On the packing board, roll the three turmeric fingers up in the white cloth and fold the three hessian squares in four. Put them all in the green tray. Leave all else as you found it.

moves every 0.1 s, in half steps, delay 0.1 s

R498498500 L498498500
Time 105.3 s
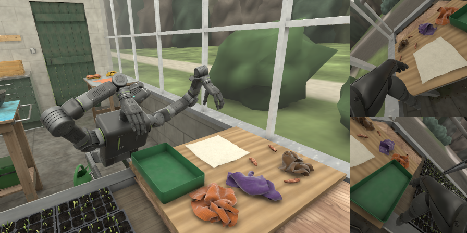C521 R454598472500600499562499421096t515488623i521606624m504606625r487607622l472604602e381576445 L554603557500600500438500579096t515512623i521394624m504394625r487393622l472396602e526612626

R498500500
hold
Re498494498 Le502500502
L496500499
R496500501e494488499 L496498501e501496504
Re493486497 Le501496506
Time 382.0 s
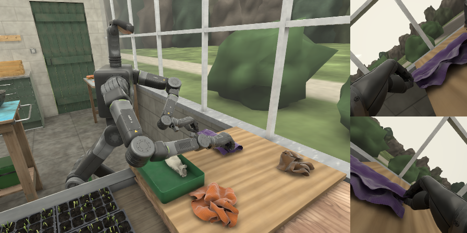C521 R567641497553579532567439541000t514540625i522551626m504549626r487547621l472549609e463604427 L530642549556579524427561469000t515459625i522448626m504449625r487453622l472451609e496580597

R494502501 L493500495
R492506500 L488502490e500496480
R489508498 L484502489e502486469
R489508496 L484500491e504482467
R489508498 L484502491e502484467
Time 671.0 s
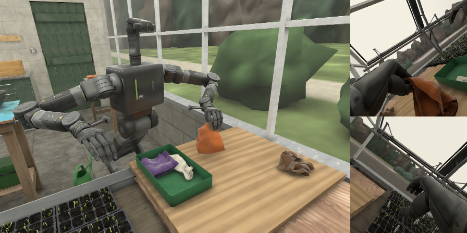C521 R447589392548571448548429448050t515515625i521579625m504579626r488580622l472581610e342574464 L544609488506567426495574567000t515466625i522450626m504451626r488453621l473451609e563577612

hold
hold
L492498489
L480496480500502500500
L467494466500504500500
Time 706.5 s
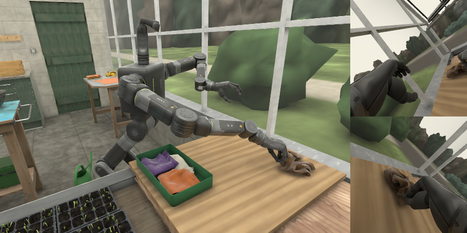C521 R618640461530595495594469484000t514540625i521549625m504550625r488551622l472553610e507583445 L586588548565571471436571529060t515491624i521416626m504416625r487415622l473413609e545545643

Rt501505498
hold
Rm500499500
Rt501506499i501500500
hold
Rt501505499i500501500
Rt501502499i500502500m501500500
hold
Rt501503499
Rt501504499i500501500
Rt501505499
hold
Rt501504499i500502500
hold
hold
hold
hold
hold
Ri501502500
hold
hold
Rt501503499
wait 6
R497498496 B500500501
R492498489 B500500504
R488498482500504500500 B500500507
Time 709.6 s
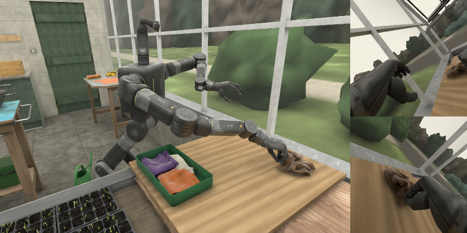C521 R618641461530595495594469484000t514540625i522549625m505550625r488551622l472553610e507583445 L586588548565571472436571529060t515491624i521416626m504416625r487415622l473413609e544545644

R483496475500506500500e489494484 B500500511
R480496469500506500500 B500500514
R476496462500506500500 B500500517
R474500458500506500500 B500500519
R473498454500508500500 B500500520
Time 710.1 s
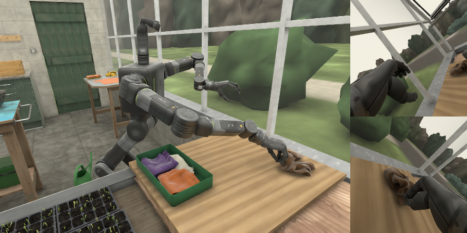C521 R618640461530595495594470484000t514540625i522549625m505550625r488551622l472553610e508583442 L585588555566571475434571526060t515491624i521416626m504416625r487415622l473413609e539545648

R470498453500508500500 B500501521
R470498453500508500500 B501501522
R473498454500508500500 B501500521
R475498456500508500500e479494474 B500500520
R476498460500508500500e479492476 B500500517
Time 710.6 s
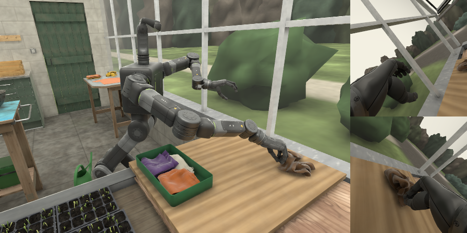C521 R618640461530595495594469484000t514540625i522549625m505550625r488551622l472553610e509583438 L585589566568571480432571520060t515491624i521416626m504416625r487415622l473413609e531545655

R477496466500506500500 B500500515
R482496473500506500500 B500500513
R488498480 B500500510
R492498489 B500500506
hold
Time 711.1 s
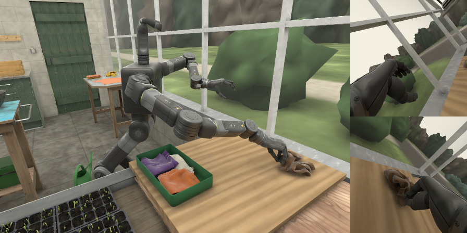C521 R618640462530595495594469484000t514540625i522549625m505550625r488551622l472553610e510582436 L584588572569571484431571517060t515491624i521416626m504416625r487415622l473413609e526545658

hold
R498498498
hold
R498498500
hold
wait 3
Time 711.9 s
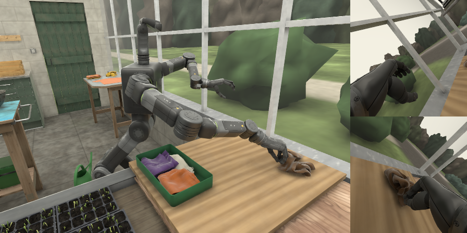C521 R618640461530595495594470484000t514540625i522549625m505550625r488551622l472553610e510582436 L584588572569571484431571517060t515491624i521416626m504416625r487415622l473413609e526545658

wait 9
Rt500504499
hold
hold
hold
hold
hold
hold
hold
hold
R500498498501500504500i500504501
R502498498501500506500t501500499i501506501m499503500r500503500l500503500
R504500499502500510500t501492500i501511501m499506499r500510500l499509500
R506500499503500514500t501485500i501518501m500517501r500514500l499512500
R506500497503500516500t500486500i499516499m500514500r500510499l500512500
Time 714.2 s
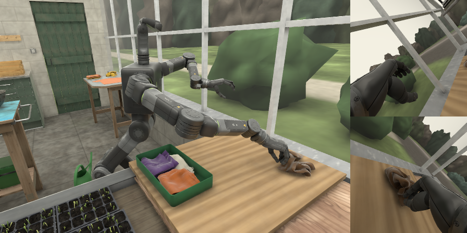C521 R619641461523597496596477484010t514533625i522559626m504558625r488560622l472561610e513580438 L584588572569571484431571517060t515491624i521416626m504416625r487415622l473413609e526545658

R506500497503500516500m500510500r500509500l501509500
R506500497501500516500m500504500l501506500
R506500499501500514500t501499500i500501500
R506500499503500514500t501500500
R506500499503500514500i500499500
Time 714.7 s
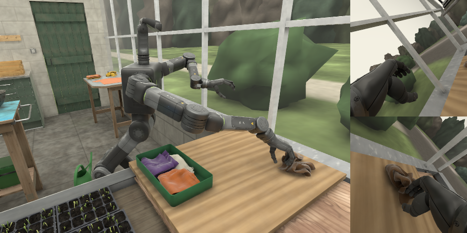C521 R620642460508600499598492484029t515525624i521569626m504568625r488569622l472571610e518578443 L584588572569571484431571517060t515491624i521416626m504416625r487415622l473413609e526545658

R504498499502500512500
R502498500502500508500
R500498500
hold
hold
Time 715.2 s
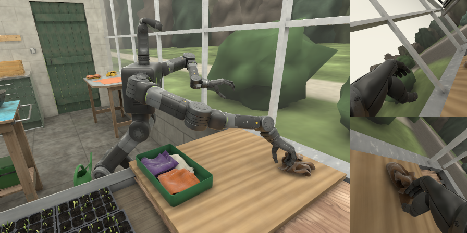C521 R621643460502600500599498484028t515525624i521568626m504568625r488569622l472571610e521577447 L584588572569571484431571517060t515491624i521416626m504416625r487415622l473413609e526545658

hold
R498500498
R498504498
R498506500
R498506500
R498504500
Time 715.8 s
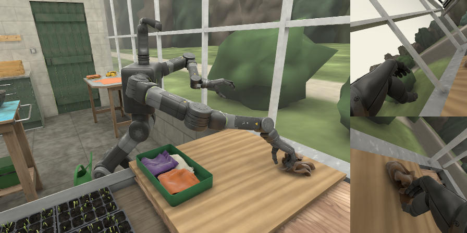C521 R621644460502600500599498484028t515525624i521568626m504568625r488569622l472571610e521578447 L584588572569571484431571517060t515491624i521416626m504416625r487415622l473413609e526545658

R498504500
R498504502
R498504500
R498504500
R498506500
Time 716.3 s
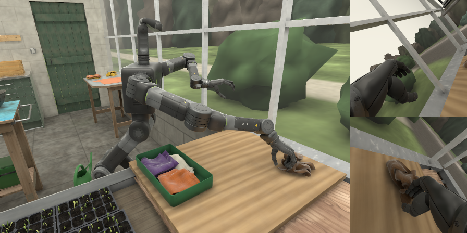C521 R621646460502600500599498484028t515525624i521568625m504568625r488569622l472571610e521579447 L584588572569571484431571517060t515491624i521416626m504416625r487415622l473413609e526545658

R498506500
R498506500
R498504500i500501500
R498504500
R498506500
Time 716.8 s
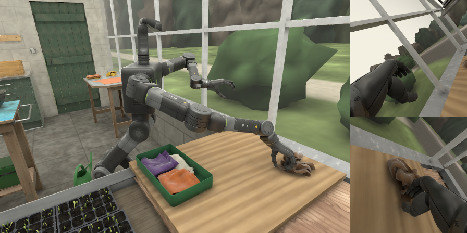C521 R621648460502600500599498484028t515525624i521568625m504568625r488569622l472571610e521580448 L584588572569571484431571517060t515491624i521416626m504416625r487415622l473413609e526545658

R498506500
R498506500
R498506500i499501500
R496508501
R498498500
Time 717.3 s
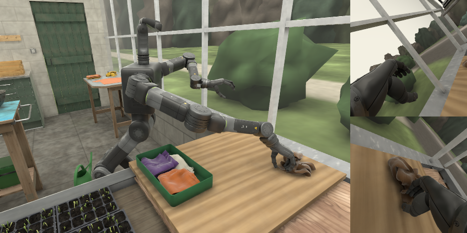C521 R621649460503600500599497484028t515525624i520568625m504568625r488569622l472571610e521581449 L583588572569571484431571517060t515491624i521416626m504416625r487415622l473413609e526545658

Ri500501500
R498498498
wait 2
Ri501500501m500501500
hold
R498502500
hold
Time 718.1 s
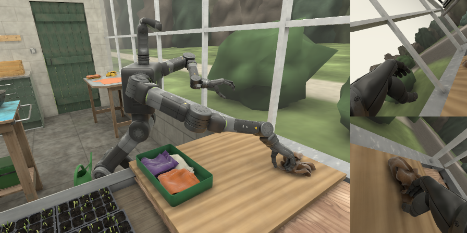C521 R621649460502600500599498484028t515525624i521568626m504568625r488569622l472571610e521580449 L583588572569571484431571517060t515491624i521416626m504416625r487415622l473413609e526545658

R496504501i500501500
hold
R498504500
R498506500i500501500
hold
Ri500501500
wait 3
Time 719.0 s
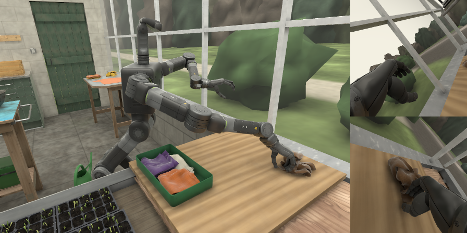C521 R621649460503600500599497484028t515525624i521568625m504568625r488569622l472571610e521581449 L584589572569571484431571517060t515491624i521416626m504416625r487415622l473413609e526545658

Rt500505500i500497500m500497501r500495500l500496500
R498506500i500496500m500496500l500495500
R500506500t500505500i500496500m500496500r500495500l500495500
R500504500t500504500i500496500m500496500r500495500l500494500
R500504500t500504500i500496500m500496500r500495500l500494500
R502506500t500504500i500496500m500496500r500495500l500494500
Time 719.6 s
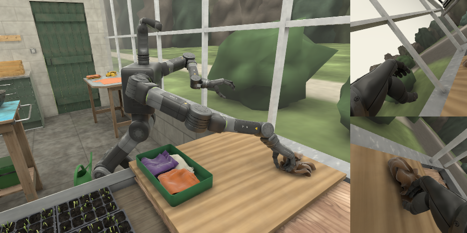C521 R622649460503600500599497484015t515532624i521562625m504562625r488561622l472562610e522581450 L584589572569571484431571517060t515491624i521416626m504416625r487415622l473413609e526545658

R502506500t500505500i500496500m500496501r500495500l500494500
R500506500t500505500i500496500m500497501r500495500l500494500
R502506500t500506500i500496501m500496501r500495500l500494499
R502506500t500505499i500496500m500496500r500494500l500494499
R500506500t500506499i500495500m500496500r500494500l501494500
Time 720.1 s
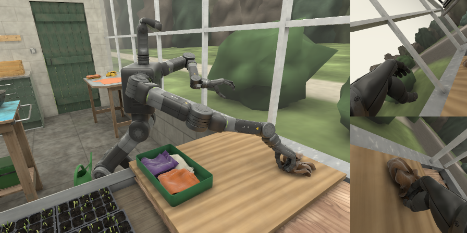C521 R624649460503600500599497484003t515537625i521555626m504555625r487553622l472553609e523581452 L584588572569571484431571517060t515491624i521416626m504416625r487415622l473413609e526545658

R500506500t500506500i500494500m500496501r500494500
R500506500m500496501
Rt501507499i500494498m500495500
R498506500t501505499i500496499m500497500
R496506501t502510497i499495498m500499499
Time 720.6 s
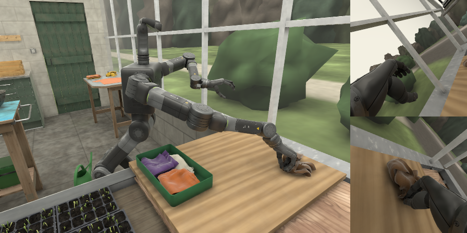C521 R625649459502600499599497484000t514538626i522551626m504550626r487547622l473549609e524581453 L584588572569571484431571517060t515491624i521416626m504416625r487415622l473413609e526545658

Rt502514495i499493497m500498498
Rt502517494i499491497m500497498
hold
hold
hold
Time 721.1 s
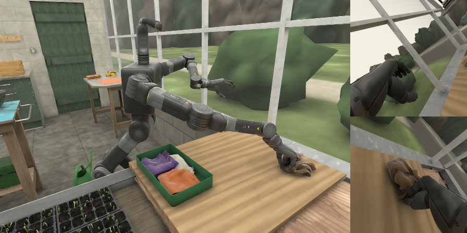C521 R624649459502600500599498484000t514540625i522550626m504551625r488547622l473549609e524581453 L584588572569571484431571517060t515491624i521416626m504416625r487415622l473413609e526545658

R498498500500500500500
R496496501500500498500
R494494501499500496500
R492486500498502492500
R492476502498502490500
R492472502498500490500
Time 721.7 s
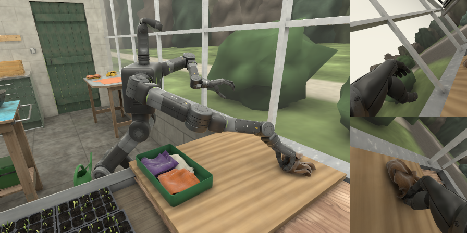C521 R624647460507600498598493483000t514540625i522550626m504551625r488547622l473549609e521580448 L584588572569571484431571517060t515491624i521416626m504416625r487415622l473413609e526545658

R492472502500500490500
R488472502500500490500
R486468503498500488500
R482462503497500484500
R476456505496500480500
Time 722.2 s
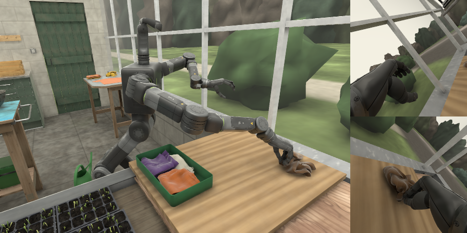C521 R621639460519598497597481483000t514540625i522550626m504551625r488547622l473549609e515578440 L584588572569571484431571517060t515491624i521416626m504416625r487415622l473413609e526545658

R474454503496500478500
R474454503496500480500
R474454505496500480500e470494469
R476452505496500480500
R476452505496500480500
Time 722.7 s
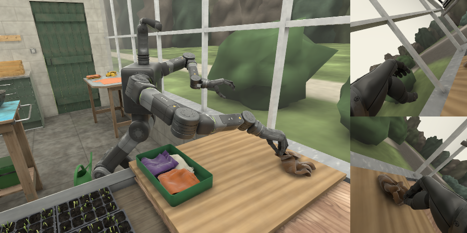C521 R615626461538592493591462484000t514540625i522550626m504551625r488547622l473549609e506578430 L584589572569571484431571517060t515491624i521416626m504416625r487415622l473413609e526545658

R476454505496500480500
R480464504499500484500
R486476503500500490500
R494488501499500494500
hold
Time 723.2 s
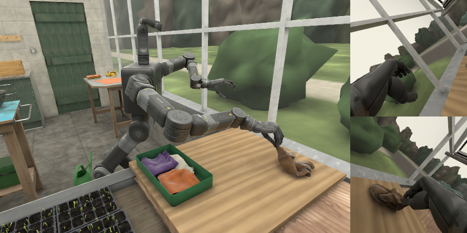C521 R612618461549587491585450485000t514540625i522550626m504551625r488547622l473549609e500578427 L584588572569571484431571517060t515491624i521416626m504416625r487415622l473413609e526545658

hold
hold
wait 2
R497482505
R497462507500500498500
R500442510499500494500
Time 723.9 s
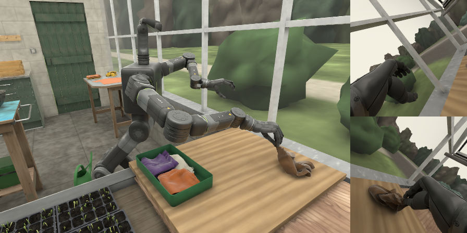C521 R612615462549587492585450485000t514540625i522550626m504551625r488547622l473549609e501577426 L584588572569571484431571517060t515491624i521416626m504416625r487415622l473413609e526545658

R499428515498500492500e506476497
R499422516498502492500e508472498
R499422515498502492500e508472498
R499422516498502492500
R499424515497502494500
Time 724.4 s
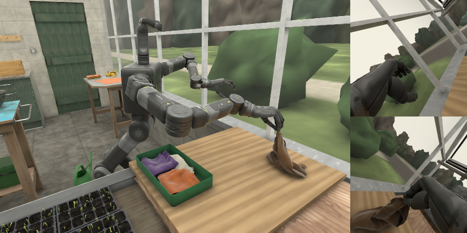C521 R612596466555583490581444485000t514540625i522550626m503551625r488547622l473549609e502571426 L584589572569571484431571517060t515491624i521416626m504416625r487415622l473413609e526545658

R499422516499500494500
R499422516498500492500
R499420516498500492500
R498422519498502492500e513470506
R494422522498502492500
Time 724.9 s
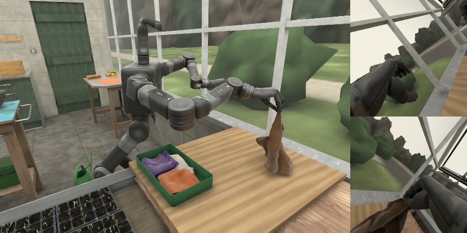C521 R612575470560579488577439485000t514540625i522550626m504551625r488547622l473549609e506564427 L584588572569571484431571517060t515491624i521416626m504416625r487415622l473413609e526545658

R491426526499502494500
R487430535501504496500
R482434542502504498500
R478434545502506498500
R478436545502506498500e527466525
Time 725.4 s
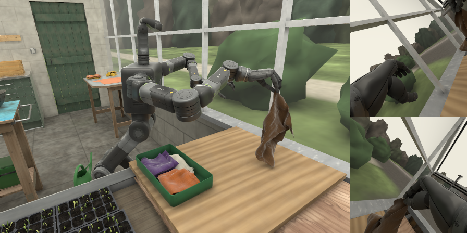C521 R609556479563576486574435482000t514540625i522550626m503551625r488547622l473549609e512557432 L584588572569571484431571517060t515491624i521416626m504416625r487415622l473413609e526545658

R479438547502504498500
R478436545500504498500
R478436545500506500500
R480436545502506500500
R480436545502506498500e523460534
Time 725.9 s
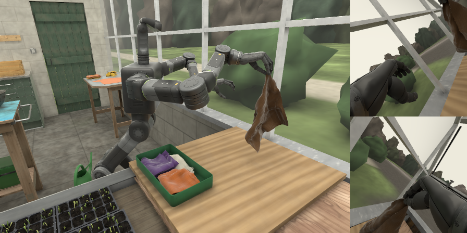C521 R604539491563576484572435478000t514540625i522550626m503551625r488547622l473549609e519548441 L584588572569571484431571517060t515491624i521416626m504416625r487415622l473413609e526545658

R478436543502506498500e522454539
R478436543502506498500
R478438543502504498500
R478436545502504498500
R480438543502504498500
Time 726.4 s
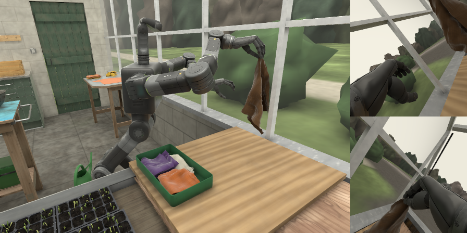C521 R598523503564575482570434473000t514540625i522550626m503551625r488547622l473549609e525536452 L584589572569571484431571517060t515491624i521416626m504416625r487415622l473413609e526545658

R482450534502504498500
R487468519
R493484507
hold
hold
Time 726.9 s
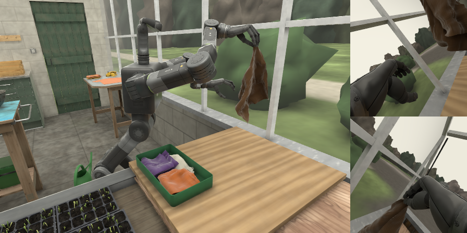C521 R596513510564574481568433471000t514540625i522550626m503551625r488547622l473549609e526531458 L584589572569571484431571517060t515491624i521416626m504416625r487415622l473413609e526545658

hold
hold
B495499494
B483498479
B469498462
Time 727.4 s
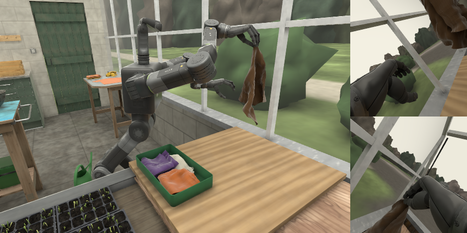C521 R595514508564574480568433470000t514540625i522550626m503551625r488547622l473549609e521531456 L583589571568571483431571518060t515491624i521416626m504416625r487415622l473413609e526545656

B458497448
B451496441
B449496438
B453497443
B463498454
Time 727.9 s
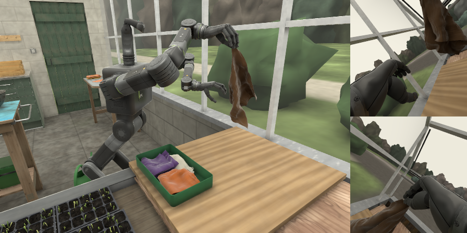C521 R556513481559574468560433456000t514540625i522550626m503551625r488547622l473549609e475531446 L559588545564570469437571531060t515491624i521416626m504416625r487415622l473413609e522545641

B476498469
B491499488
hold
hold
hold
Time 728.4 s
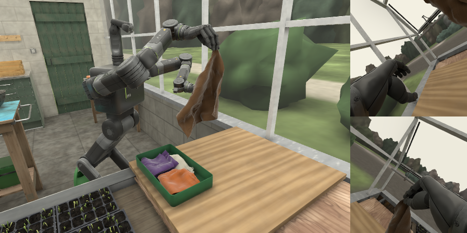C521 R544514474556574464557433452000t514540625i522550626m503551625r488547622l473549609e463531446 L551589538561571464439571536060t515491624i521416626m504416625r487415622l473413609e521545637

hold
hold
hold
hold
hold
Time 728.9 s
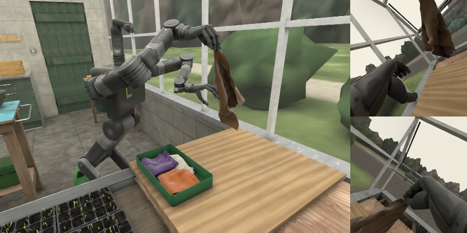C521 R544513475556574463557433452000t514540625i522550626m503551625r488547622l473549609e463531446 L551588538561571464439571536060t515491624i521416626m504416625r487415622l473413609e521545637

hold
hold
hold
hold
hold
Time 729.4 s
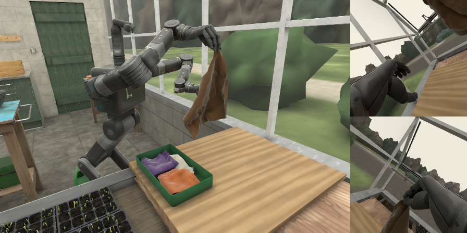C521 R544514475556574463557433452000t514540625i522550626m503551625r488547622l473549609e463531446 L551588538561571464439571536060t515491624i521416626m504416625r487415622l473413609e521545637

hold
hold
hold
hold
hold
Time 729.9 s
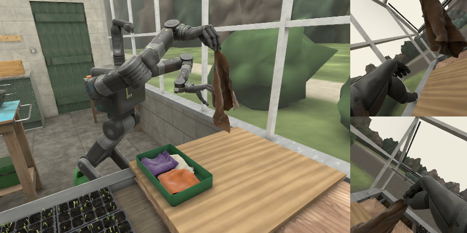C521 R544514474556574463557433452000t514540625i522550626m503551625r488547622l473549609e463531446 L551589538561571464439571536060t515491624i521416626m504416625r487415622l473413609e521545637

hold
hold
hold
hold
hold
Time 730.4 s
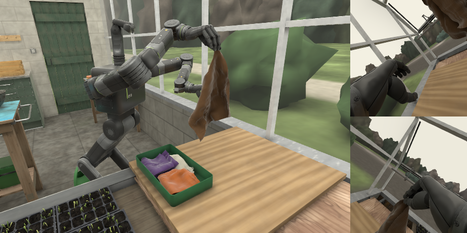C521 R544514474556574463557433452000t514540625i522550626m503551625r488547622l473549609e463531446 L551589538561571464439571536060t515491624i521416626m504416625r487415622l473413609e521545637

hold
hold
hold
hold
hold
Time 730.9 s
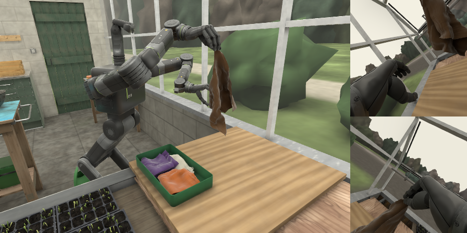C521 R544514474556574463557433452000t514540625i522550626m503551625r488547622l473549609e463531446 L551589538561571464439571536060t515491624i521416626m504416625r487415622l473413609e521545637

hold
hold
hold
hold
hold
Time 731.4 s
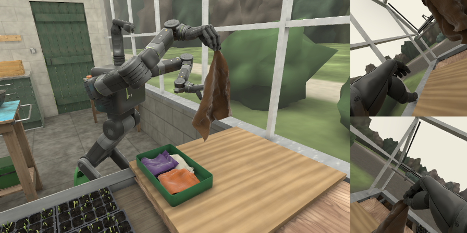C521 R544514474556574463557433452000t514540625i522550626m503551625r488547622l473549609e463531446 L551589538561571464439571536060t515491624i521416626m504416625r487415622l473413609e521545637

hold
hold
hold
hold
hold
